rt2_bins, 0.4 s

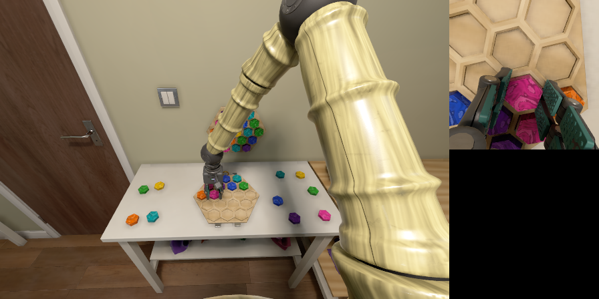R 648 -89 35, 0 0 -100, 20 98 0, 43. Base. Head -13 36. Camera 135 -20 660, 79 -18 -59, -22 -97 0

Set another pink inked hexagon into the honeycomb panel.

0 128 128 129 128 128 130 133 128 128 128 128 128
